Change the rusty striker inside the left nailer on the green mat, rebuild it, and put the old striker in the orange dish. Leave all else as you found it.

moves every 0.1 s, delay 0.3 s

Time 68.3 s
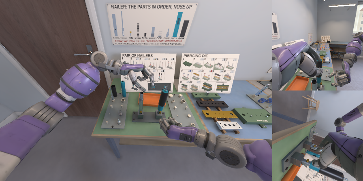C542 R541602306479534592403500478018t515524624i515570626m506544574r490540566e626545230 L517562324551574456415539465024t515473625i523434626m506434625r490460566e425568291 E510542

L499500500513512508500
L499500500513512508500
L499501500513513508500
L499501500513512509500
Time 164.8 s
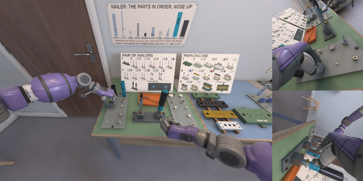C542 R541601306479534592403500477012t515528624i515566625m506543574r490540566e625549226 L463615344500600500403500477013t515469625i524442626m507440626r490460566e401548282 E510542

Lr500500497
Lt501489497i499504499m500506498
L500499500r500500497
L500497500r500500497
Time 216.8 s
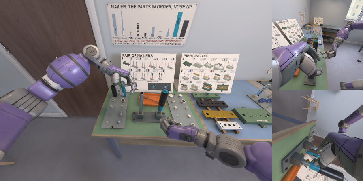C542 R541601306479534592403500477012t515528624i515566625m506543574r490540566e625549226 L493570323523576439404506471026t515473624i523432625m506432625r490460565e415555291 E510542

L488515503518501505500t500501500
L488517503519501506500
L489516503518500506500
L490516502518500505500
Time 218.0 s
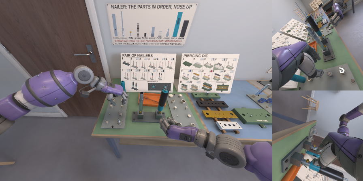C542 R541601306479534592403500477012t515528624i515566625m506543574r490540566e625549226 L481601329505600501403505477033t515477624i524429625m506429625r490460566e400559276 E510542

L500524500
L500514499
hold
hold
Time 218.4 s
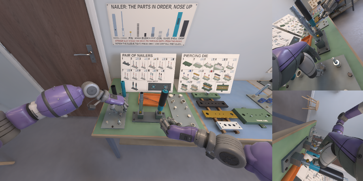C542 R541601306479534592403500477012t515528624i515566625m506543574r490540566e625549226 L481618329505600501403505477033t515477624i524429625m506429625r490460566e402564275 E510542

hold
Lt500497500i500503500m500504500
Lt500496500i500505500m500505500
Lt500496500i500505500m500505500
Lt500496500i500505500m500505500
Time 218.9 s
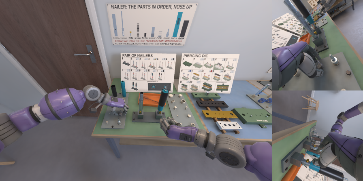C542 R541601306479534592403500477012t515528624i515566625m506543574r490540566e625549226 L481620329505600502403505477033t515477624i524429625m506429625r490460566e402565275 E510542

Lt500496500i500505500m500505500
Li500505500m500505500
Lt500496500i500505500m500505500
Lt500501500i500505500m500501500
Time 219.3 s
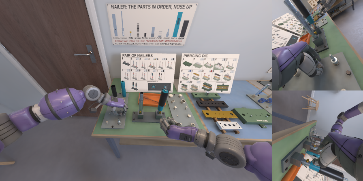C542 R541601306479534592403500477012t515528624i515566625m506543574r490540566e625549226 L481620329505600502403505477022t515472624i524436625m506436625r490460566e402565275 E510542

Lt500499500i500501500m500501500
Lt501494498i499502499m500503498r500500499
Lt501488497i499503498m500505497r500500497
Lt501490498m500505498
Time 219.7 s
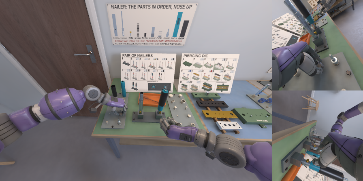C542 R541601306479534592403500477012t515528624i515566625m506543574r490540566e625549226 L481620329505600502403505477017t515472625i524440626m506439626r490460566e402565275 E510542

Li499505499r500500497
L500498500i499505499r500500497
L500495500m500505498
L500490500t501490497r500500497
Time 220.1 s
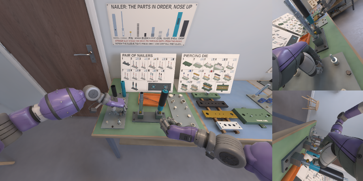C542 R541601306479534592403500477012t515528624i515566625m506543574r490540566e625549226 L481620329505600502403505477015t515470624i524440625m506440625r490460564e402565275 E510542

L500484500
L500471501r500499497
L500459500r500499497
L500452500
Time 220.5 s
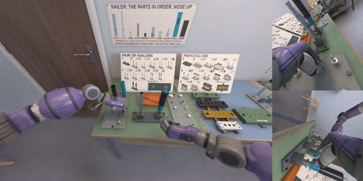C542 R541601306479534592403500477012t515528624i515566625m506543574r490540566e625549226 L481618329505600501403505477015t515470624i524440626m506440625r490460561e402564275 E510542

L501446500t500490497i499506498r500499498
L505446500t500489497m500506498
L512449499r500498499e506483515
L524453498t501488497
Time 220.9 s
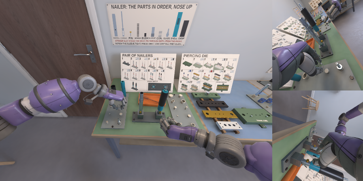C542 R541601306479534592403500477012t515528624i515566625m506543574r490540566e625549226 L481600329505600502403505477015t515470624i524440626m506440625r490459557e400557277 E510542

L534459497
L540464497
L542465496
L541468496
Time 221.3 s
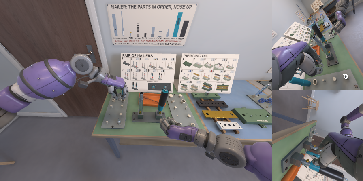C542 R541602306479534592403500477012t515528624i515566625m506543574r490540566e625549226 L488580329505600502403505477014t515470624i524440625m507440626r490457556e405552285 E510542

L536473497
L528484498
L520496498
L510507499
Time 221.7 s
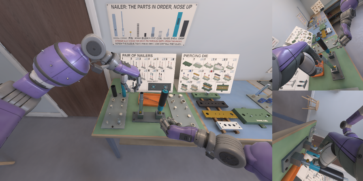C542 R541602306479534592403500477012t515528624i515566625m506543574r490540566e625549226 L504566327505600501403505477014t515470624i524440625m507440626r490457556e418548296 E510542

L504511499
hold
L500504500
hold
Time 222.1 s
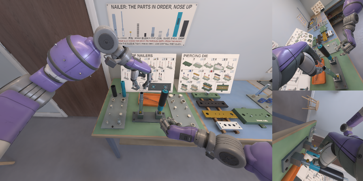C542 R541602306479534592403500477012t515528624i515566625m506543574r490540566e625549226 L511565326505600501403505477014t515470624i524440625m507440626r490457556e423549298 E510542

hold
L496501501500500493500
L492503501499500486500e478512484
L491505501499500482500e474516479
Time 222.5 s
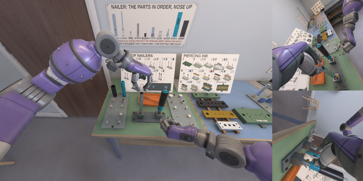C542 R541602306479534592403500477012t515528624i515566625m506543574r490540566e625549226 L512566326505600501403505477014t515470624i524440625m507440626r490457556e422549297 E510542

L493506500499500483500
L496506500500500488500
L498504500500500493500
L500502500
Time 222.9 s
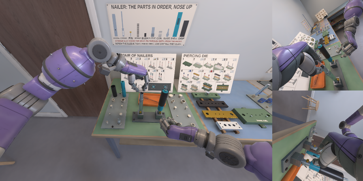C542 R541602306479534592403500477012t515528624i515566625m506543574r490540566e626549226 L510567327524597501405524477014t515470624i524440625m507440626r490457556e414555290 E510542

L501501500
L503500500
L504500500
L504500500500500502500
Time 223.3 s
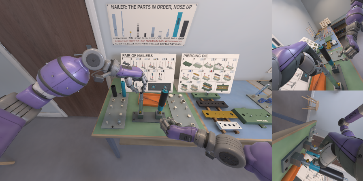C542 R541602306479534592403500477012t515528624i515566625m506543574r490540566e625549226 L509569327533595500408532477014t515470624i524440625m507440626r490457556e411557288 E510542

L503500500500500505500
L504499500500500510500
L505500500501500515500
L506500500501500517500
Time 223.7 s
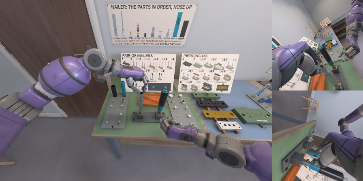C542 R541602306479534592403500477012t515528624i515566625m506543574r490540566e625549226 L511569327531595500407530477014t515470624i524440625m507440626r490457556e413557290 E510542

L505501500501500516500
L502502500500500510500
L499503500
L498503500t502488497m499507497
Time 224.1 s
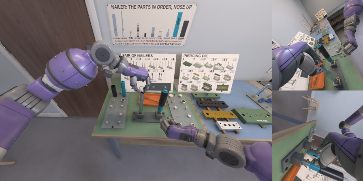C542 R541602306479534592403500477012t515528624i515566625m506543574r490540566e625549226 L512569327511599501403511477014t515470624i524440625m507440626r490457556e421551296 E510542

hold
L500500500
hold
L500500500
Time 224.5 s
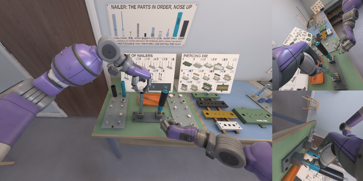C542 R541602306479534592403500477012t515528624i515566625m506543574r490540566e625549226 L512570327505600501403505477014t515470624i524440625m506440626r490457556e422551297 E510542

L499504500
L499508500
L500513500
L500516500
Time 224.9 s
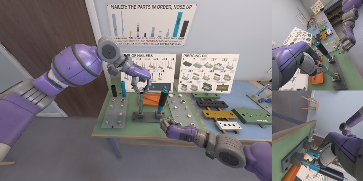C542 R541602306479534592403500477012t515528624i515566625m506543574r490540566e625549226 L511570327505600501403505477014t516470624i524440625m506440625r490457556e421551297 E510542

L500516500
L500513500
L500507500
hold
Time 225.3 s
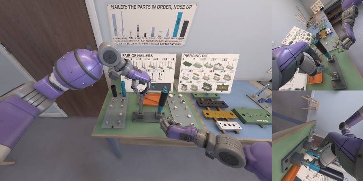C542 R541602306479534592403500477012t515528624i515566625m506543574r490540566e625549226 L511576327505600501403505477014t516470624i524440625m506440625r490457556e421554295 E510542

hold
L500500500t500494498i500503499m500503499
L500499500t501500500i500501500m500501500
L500498500t500501500i500499500m500499500
L500497500t500501500i500498500m500498500
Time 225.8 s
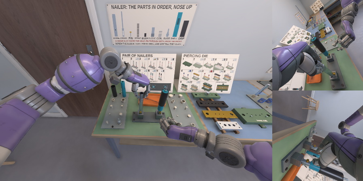C542 R541602306479534592403500477012t515528624i515566625m506543574r490540566e625549226 L511578327505600501403505477014t516470624i524440625m506440625r490457556e421555295 E510542

L500493500t500502500i500497500m500497500
L499487500t500503500i500497500m500497500
L498478499t500507500i500491500m500491500r500502504
L495472498t499505500r500503506
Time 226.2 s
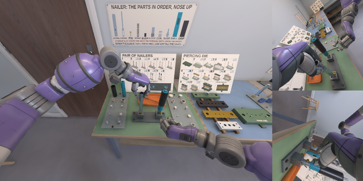C542 R541602306479534592403500477012t515528624i515566625m506543574r490540566e625549226 L511577327505600501403505477018t516472624i524438626m506439626r490457556e421554295 E510542

L487478496t499503500r500503507
L478490493r500501506
L469507489e469499481
L462518486r500500503
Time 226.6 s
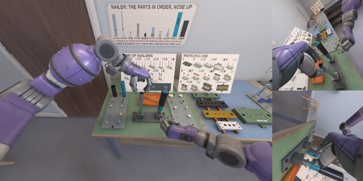C542 R541602306479534592403500477012t515528624i515566625m506543574r490540566e625549226 L509567326505600501403505477033t515478624i524430626m506430626r490460561e419550296 E510542

L458524485
L458527486
L463533487
L470539490500500500500
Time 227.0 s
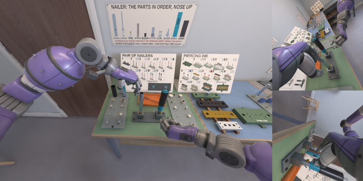C542 R541602306479534591403500477012t515528624i515566625m506543574r490540566e625549226 L494573321505600501403506477033t515478624i524429626m506429626r490460566e405550285 E510542

L482545494
L492549497
L498549499
L499542500
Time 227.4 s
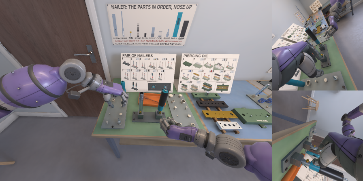C542 R541602306479534592403500477012t515528624i515566625m506543574r490540566e625549226 L481588316506600502403506477033t515478624i524429626m506429626r490460566e394551272 E510542

L500532500
L500519500
L500509500e500500500
L500503500
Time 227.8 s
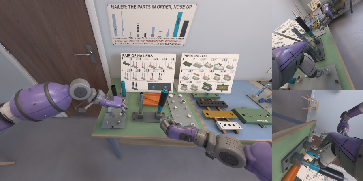C542 R541602306479534592403500477012t515528624i515566625m506543574r490540566e625549226 L481605316505600501403506477033t515478624i524429626m506429626r490460566e394556270 E510542

hold
hold
hold
Lt500503501i499495501m500504497
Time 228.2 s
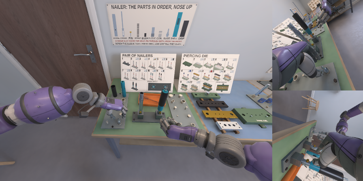C542 R541602306479534592403500477012t515528624i515566625m506543574r490540566e625549226 L481608316505600502403506477034t515478625i524429626m506429626r490460566e394557269 E510542

Lt500514502i497483502m499517486
Lt500525500i494473500m499524470
Lt500529498i493472497m500522456
Lt500522497i494481496m501512467
hold
Lm501501494
Lm500499496
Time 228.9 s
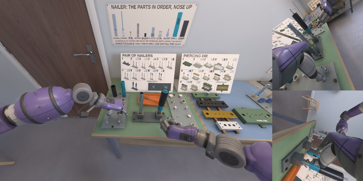C542 R541602306479534592403500477012t515528624i515566625m506543574r490540566e625549226 L481608316505600502403506477062t515505625i518399625m505456587r490460566e394557269 E510542

Lt500498501i499503501m500499496
L500504500t500492501i499508502m500499498
L500509500t500489501i500511501
L500516500t500487501i500512501
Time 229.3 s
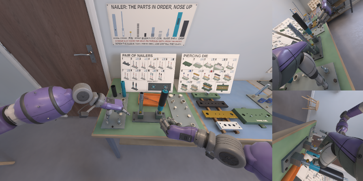C542 R541602306479534592403500477012t515528624i515566625m506543574r490540566e625549226 L481608316505600502403506477071t515512623i515394624m506457576r490460566e394557269 E510542

L500520500i500511495
L500519500i500512488
L500517500t500499498i501512483
L501512500t500495494i501510487
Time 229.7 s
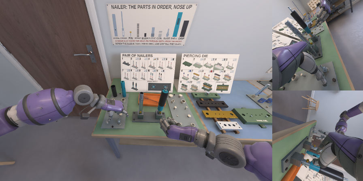C542 R541602306479534592403500477012t515528624i515566625m506543574r490540566e625549226 L481613316505600501403506477052t515499626i515407625m506456574r490460566e395559269 E510542

L500510500t500491486i501510493
Lt501489483i502510498
L500502500t501491487i502511500
Lt501490493i500505500
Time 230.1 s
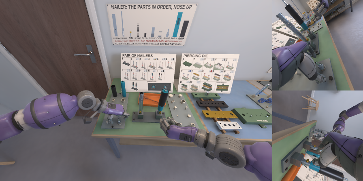C542 R541602306479534592403500477012t515528624i515566625m506543574r490540566e625549226 L481619316505600501403506477038t515493622i516423608m506456574r490460566e396562269 E510542

Lt501490498i500505500
Lt501489499i500502500
Lt500499500i500502499
Li500502500
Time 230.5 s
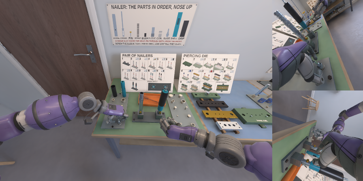C542 R541602306479534592403500477012t515528624i515566625m506543574r490540566e625549226 L481620316505600501403506477020t516480607i517434608m506457574r490460566e396562269 E510542

Lt500499500i500505500
hold
Lt501495500i501505500
Lt501495500i501505500
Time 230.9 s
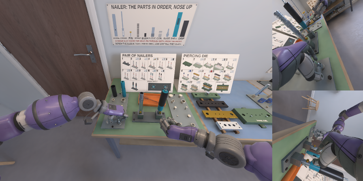C542 R541602306479534592403500477012t515528624i515566625m506543574r490540566e625549226 L481620316505600501403506477015t517476607i518436608m506457574r490460566e396562269 E510542

Lt501495500i501505500
Lt500496500i500505500
Lt500496500i500505500
Lt500496500i501505500
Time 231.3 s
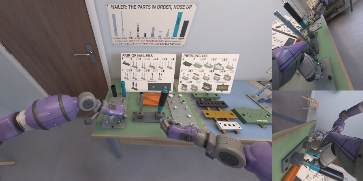C542 R541602306479534592403500477012t515528624i515566625m506543574r490540566e625549226 L481620316505600502403506477006t517470607i519442608m506457574r490460566e396562269 E510542

Lt500498500i500501500
Lt500499498i500503498m500500499r500500499
Lt500497497i500504496m500500497r500500497
L500500500i501504497
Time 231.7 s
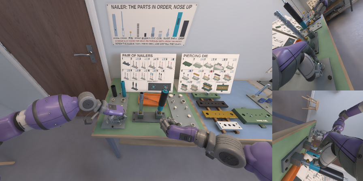C542 R541602306479534592403500477012t515528624i515566625m506543574r490540566e625549226 L481620316505600502403506477001t518467607i519446609m506457574r490460566e396562269 E510542

L500498500t500496498i501505497m500500497r500500497
L500494500m500500497r500500497
L500489500m500500497
L500480500m500500497r500500497
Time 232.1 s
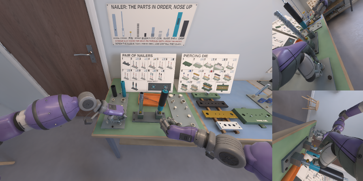C542 R541602306479534592403500477012t515528624i515566625m506543574r490540566e625549226 L481620316505600501403506477000t518466606i519445608m506456572r490460563e396562269 E510542

L500467500
L500454500m500500497r500499498
L500448500
L502445501
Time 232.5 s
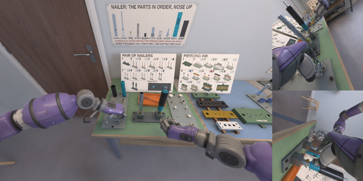C542 R541602306479534592403500477012t515528624i515566625m506543574r490540566e625549226 L481614316505600502403506477000t518466607i519445608m506456568r490460560e395559269 E510542

L508445503e504485515
L517450507e513490523
L528456511e524496532
L537462514
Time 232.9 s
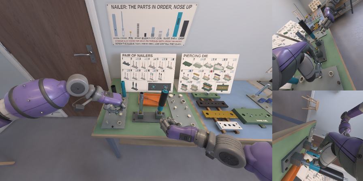C542 R541602306479534592403500477012t515528624i515566625m506543574r490540566e625549226 L481595316505600502403506477000t518466607i519445608m506456566r490459559e394553271 E510542

L542465515
L541466515
L538468514
L533475512
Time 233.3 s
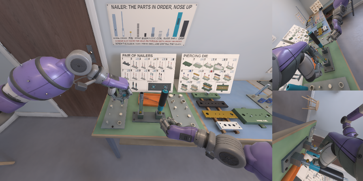C542 R541602306479534592403500477012t515528624i515566625m506543574r490540566e625549226 L494574321505600501403505477000t518466607i519445608m506456566r490459559e407550287 E510542

L527487509500500499500
L517500506
L508508503
L502510501
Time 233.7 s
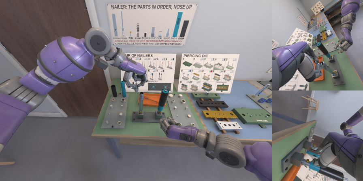C542 R541602306479534592403500477012t515528624i515566625m506543574r490540566e625549226 L509562326505600501403505477000t518466607i519445608m506456566r490459559e422547298 E510542

L500507500
hold
hold
hold
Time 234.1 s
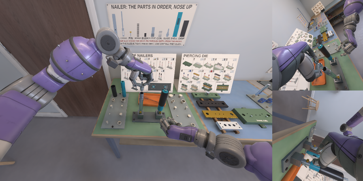C542 R541602306479534592403500477012t515528624i515566625m506543574r490540566e625549226 L512565327506600501403506477000t518466607i519445608m506456566r490459559e423549298 E510542

L499501500
L499502499499500499500
L499503499
L500505500499500500500
L500506500
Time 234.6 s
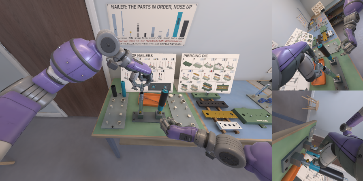C542 R541602306479534592403500477012t515528624i515566625m506543574r490540566e625549226 L512566327506600501403506477000t518466607i519445608m506456566r490459559e423549298 E510542

L501506500
L500505500
L500504500
L500503500
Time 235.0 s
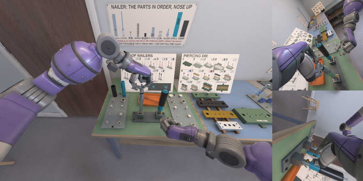C542 R541602306479534592403500477012t515528624i515566625m506543574r490540566e625549226 L512568327506600500403506477000t518466607i519445608m506456566r490459559e422550297 E510542

L500502500
L500501500
hold
hold
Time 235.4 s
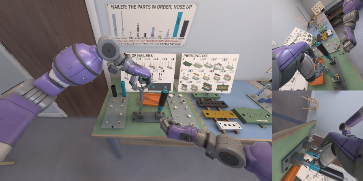C542 R541602306479534592403500477012t515528624i515566625m506543574r490540566e625549226 L512569327506600500403506477000t518466607i519445608m506456566r490459559e422551297 E510542

L500501500t500498499i500503498
Lt501500500i500501500
Lt500501500i500499500
L500499500t500502500i500498500
L500498500t500503500i500497500
